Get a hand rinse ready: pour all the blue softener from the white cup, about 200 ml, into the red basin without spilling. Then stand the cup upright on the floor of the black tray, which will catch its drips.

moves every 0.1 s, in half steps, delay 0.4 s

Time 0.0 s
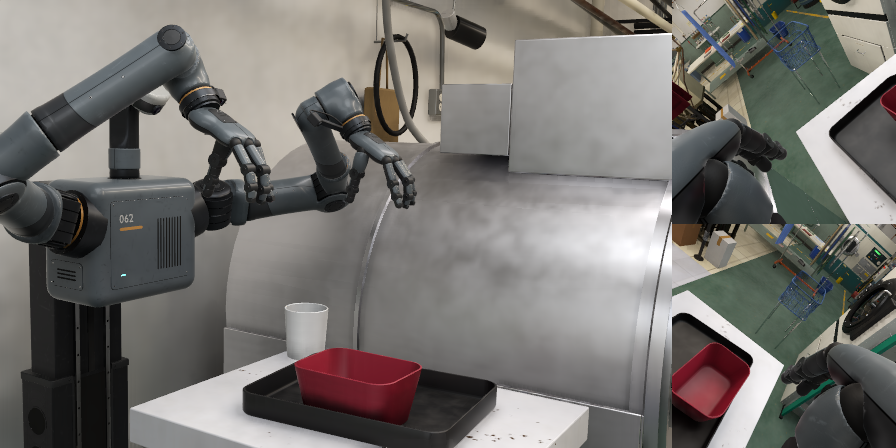C507 R463528564499600500583500444096t517487622i529606624m506607625r482607621e373523543 L523536637500600501417499556096t517513622i529394623m506393625r482393621e501538726

hold
R501504506503500499500
R504512515507498497500
R511526527511496495500
R513538538516494491500
R517552553521492490500
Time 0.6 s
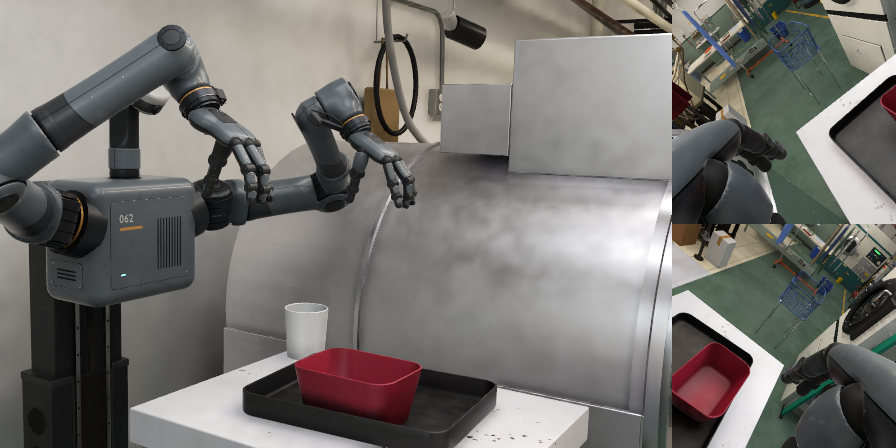C507 R463528564499600500583501444096t517487622i529606624m506607625r482607621e373523543 L523536637500600501417499556096t517513622i529394623m506393625r482393621e501538726

R520562562527490489500
R524568567529490486500
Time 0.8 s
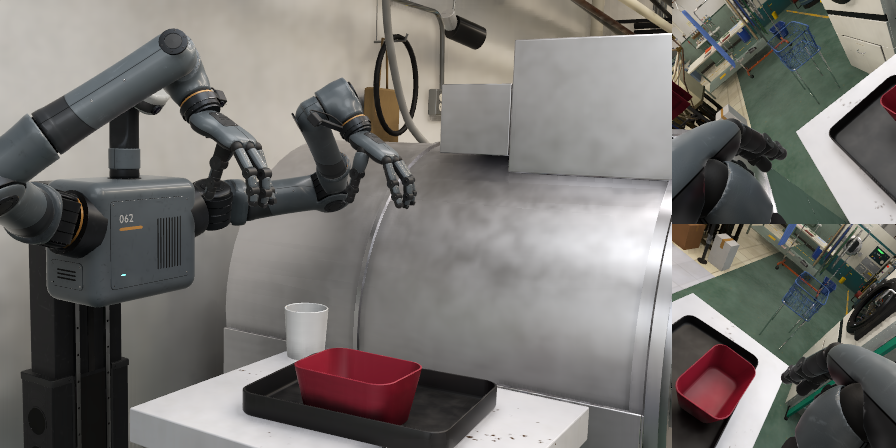C507 R464530567501600504584501445096t517487622i529606623m506607625r482607621e373524543 L523536637500600501417499556096t517513622i529394623m506393625r482393621e501538726

R524570567529490486500
R523570569531490487500
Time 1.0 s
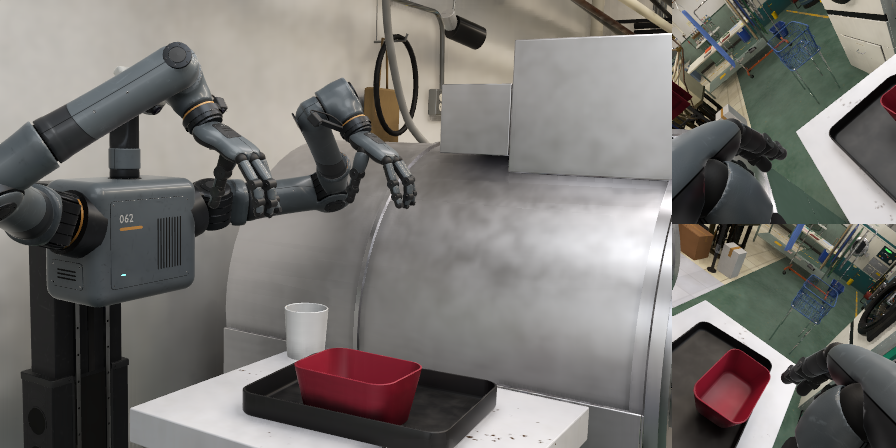C507 R466536573505599512585502448096t517487622i529606623m506607625r482607621e372527542 L523536637500600501417499556096t517513622i529394623m506393625r482393621e501538726

R525570570532490485500
R526572569530490484500
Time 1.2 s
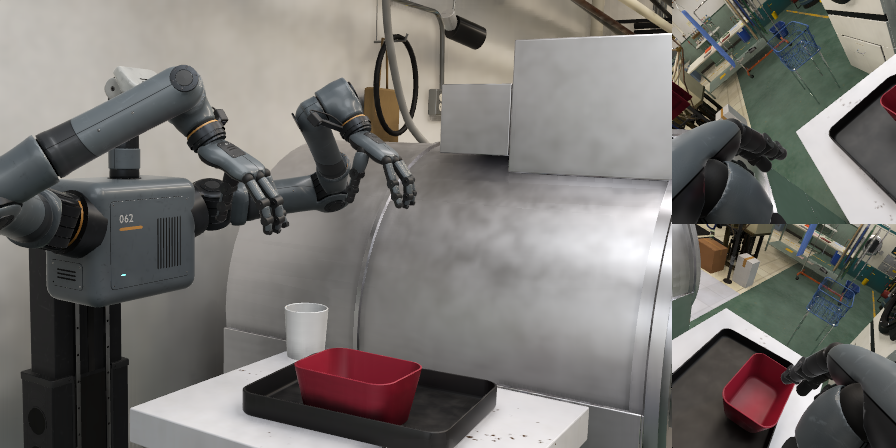C507 R469543581509597523587503452096t517487622i529606623m506607625r482607621e371532541 L523536637500600501417499556096t517513622i529394623m506393625r482393621e501538726

R524572567529490486500
R524574567529488486500
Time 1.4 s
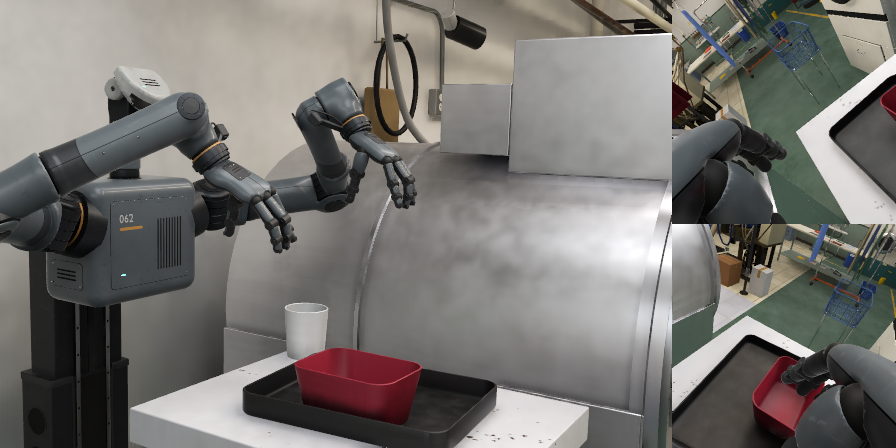C507 R471551589512593534589505456096t517487622i529606623m506607625r482607621e371537540 L523536637500600501417499556096t517513622i529394623m506393625r482393621e501538726

R524576567529490486500
R524576567529490486500
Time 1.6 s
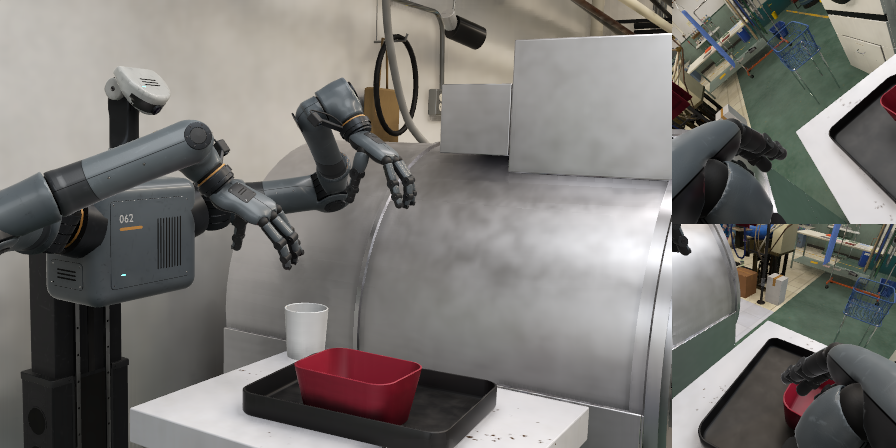C507 R474558597515588544591504459096t517487622i529606623m506607625r482607621e372543540 L523536637500600501417499556096t517513622i529394623m506393625r482393621e501538726

R522576566529490486500
R521574561528490488500
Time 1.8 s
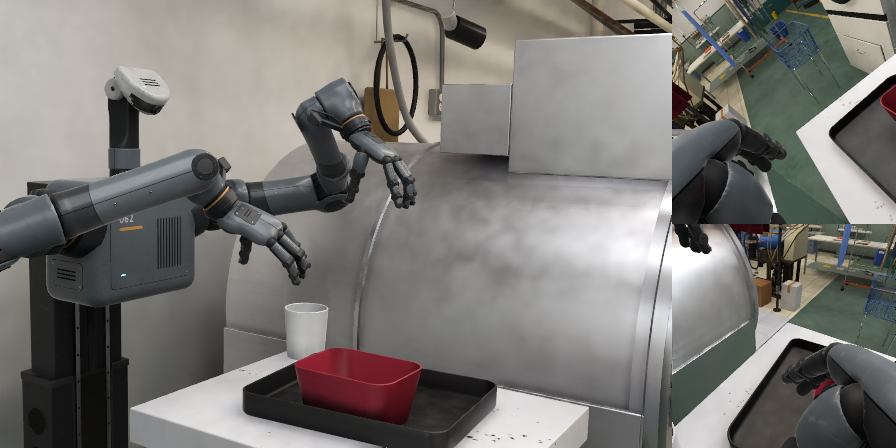C507 R476566605517582555593504464096t517487622i529606623m506607625r482607621e373549540 L523536637500600501417499556096t517513622i529394623m506393625r482393621e501538726

R517568553525492488500
R513552541518494491500
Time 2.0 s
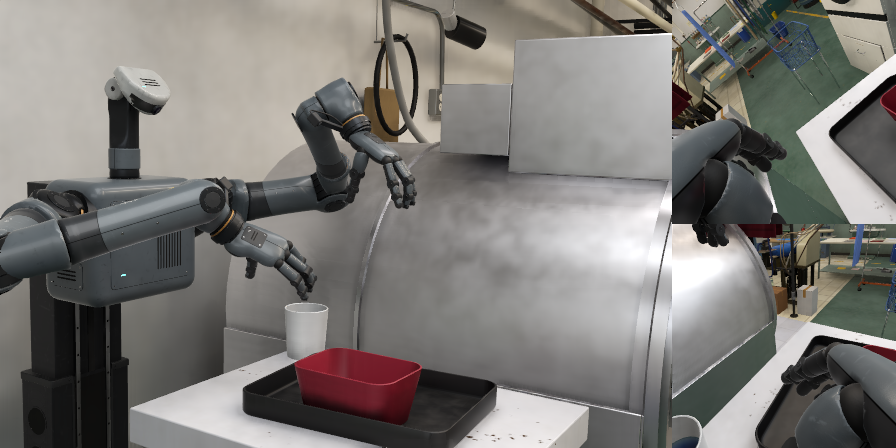C507 R479573613519575564595503468096t517487622i529606623m506607625r482607621e374557541 L523536637500600501417499556096t517513622i529394623m506393625r482393621e501538726

R507536525512498493500
R504520512
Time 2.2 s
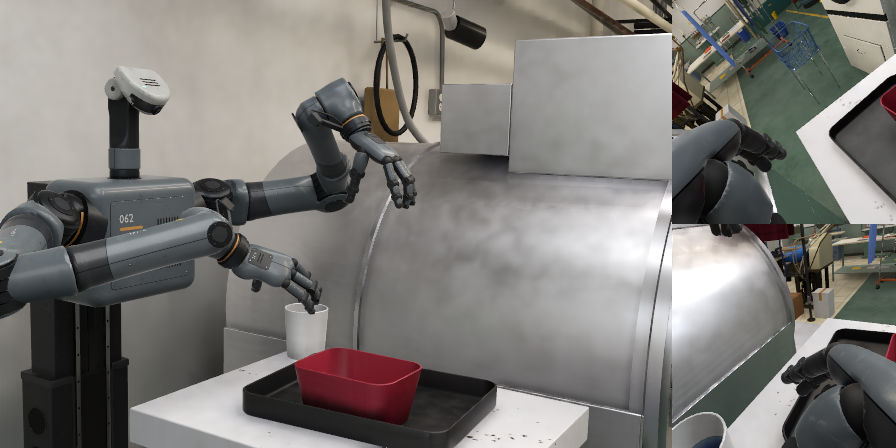C507 R481581620519566572596502472096t517487622i529606623m506607625r482607621e375565543 L523536637500600501417499556096t517513622i529394623m506393625r482393621e501538726

R501508506501500498500
hold
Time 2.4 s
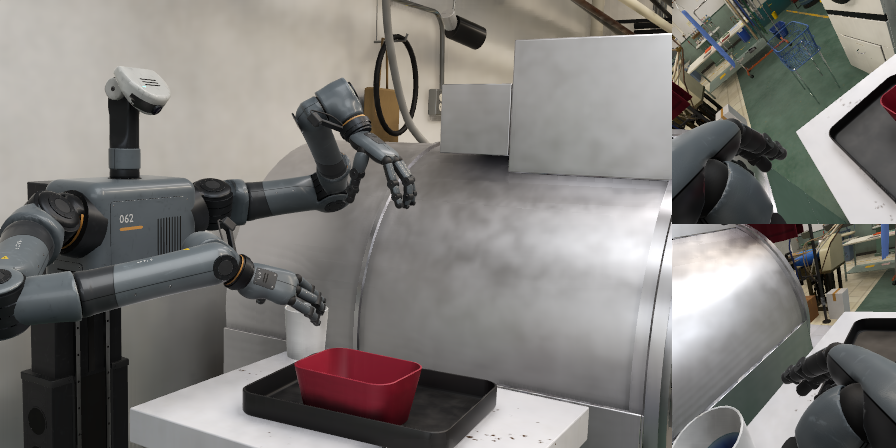C507 R483586625520560578597501475096t517487622i529606623m506607625r482607621e376572545 L523536637500600501417499556096t517513622i529394623m506393625r482393621e501538726

hold
hold
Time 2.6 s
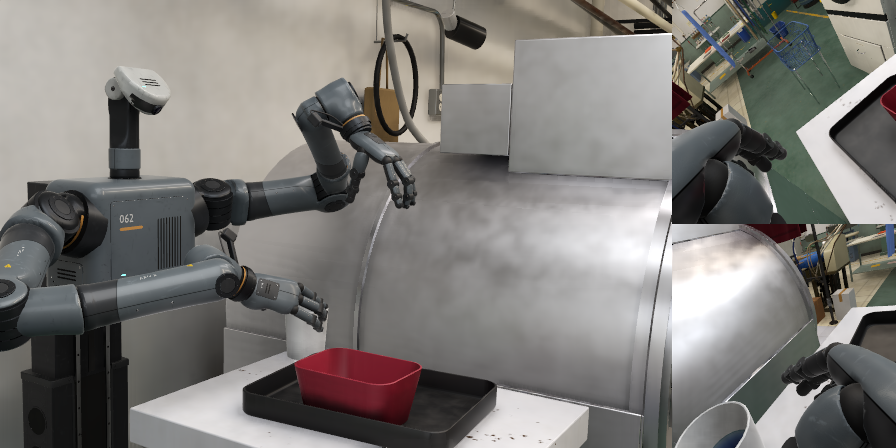C507 R483588626520558579597500475096t517487622i529606623m506607625r482607621e376574546 L523536637500600501417499556096t517513622i529394623m506393625r482393621e501538726

R501508506
R501520516
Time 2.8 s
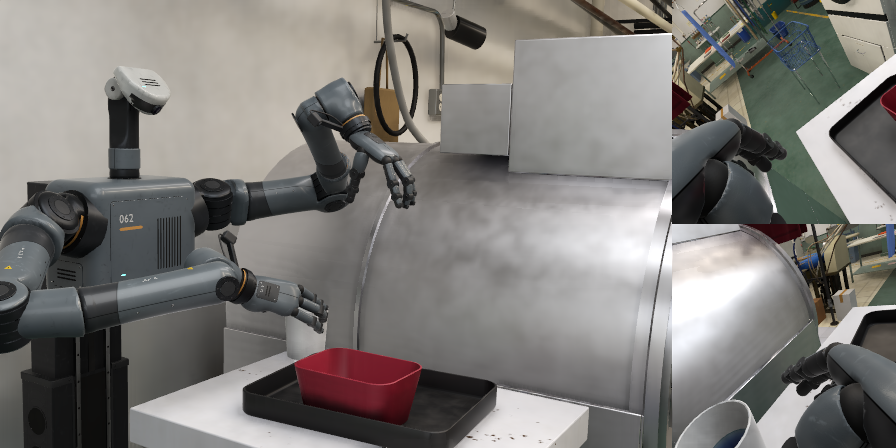C507 R483589627520558579597500475096t517487622i529606623m506607625r482607621e376574546 L523536637500600501417499556096t517513622i529394623m506393625r482393621e501538726

R507530532
R510536546
R514534553
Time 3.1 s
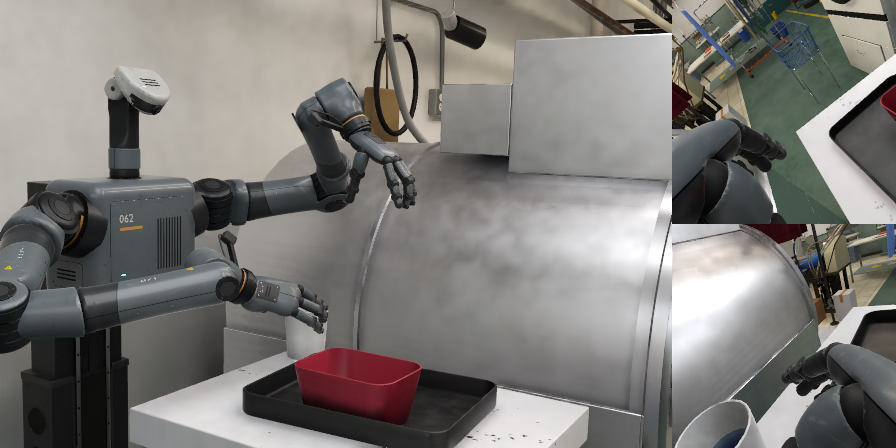C507 R483589627521558579597500475096t517487622i529606623m506607625r482607621e376575546 L523536637500600501417499556096t517513622i529394623m506393625r482393621e501538726

R514528558
R513520552
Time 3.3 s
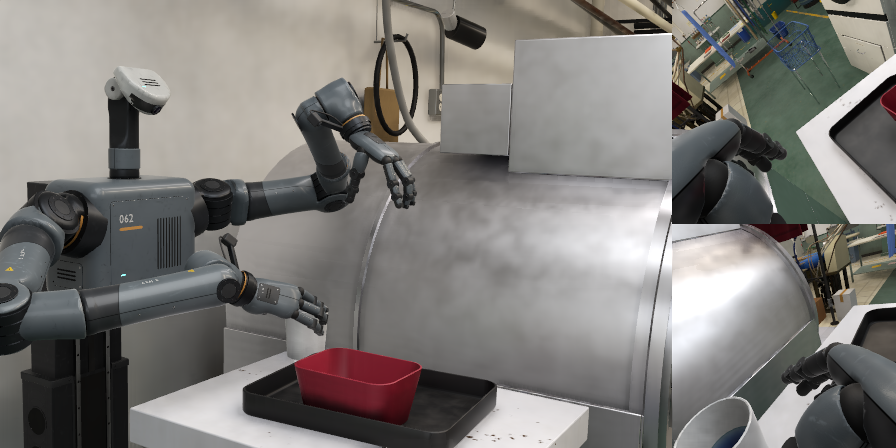C507 R483591629520558579597500475096t517487622i529606623m506607625r482607621e378577547 L523536637500600501417499556096t517513622i529394623m506393625r482393621e501538726

R509512543500500500500
R506506531
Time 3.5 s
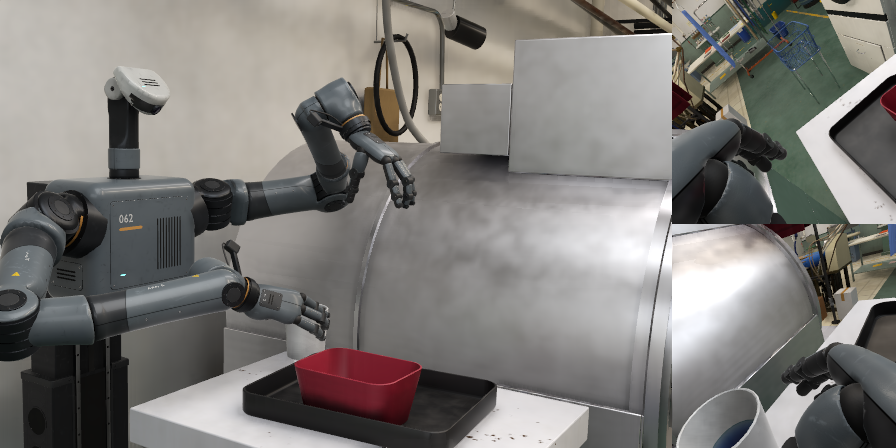C507 R485595634520557579597500475096t517487622i529606623m506607625r482607621e382580549 L523536637500600501417499556096t517513622i529394623m506393625r482393621e501538726

R504504519t500502501i500498501m500497500r500497500
R502502511t500508502i500496501m500492500r501492500
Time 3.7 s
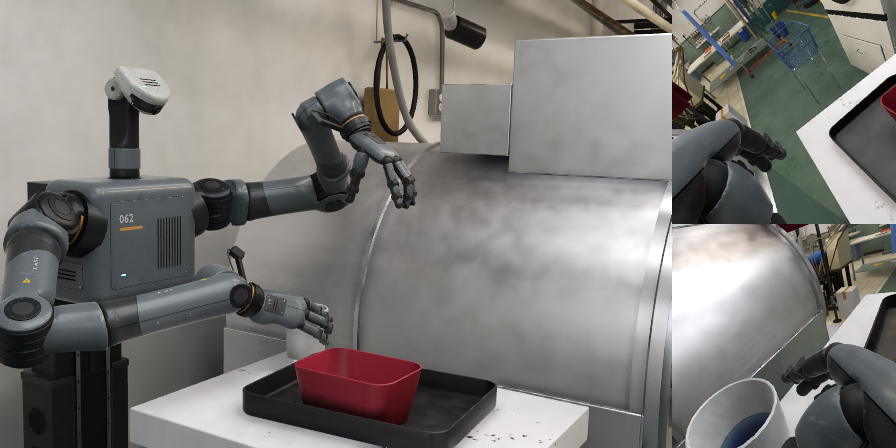C507 R486598641520557579597500475096t517487622i529606623m506607625r482607621e386584552 L523536637500600501417499556096t517513622i529394623m506393625r482393621e501538726

R503500507t500511502i500501500m500488500r501488500
Rt500511501i500502499m500488500r501489500
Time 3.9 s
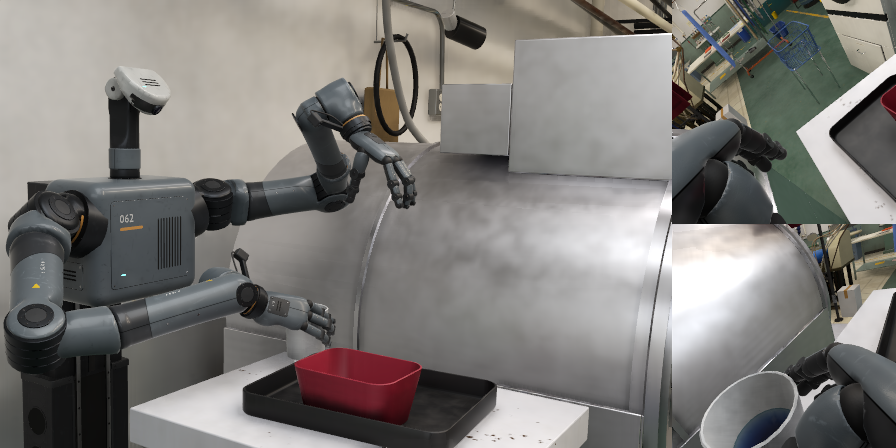C507 R487599645520557579597500475096t517487622i529606623m506607625r482607621e388585554 L523536637500600501417499556096t517513622i529394623m506393625r482393621e501538726

Rt500504500i500497501m500501500r500496500
Rt500506501i499490502m500501500r500498500
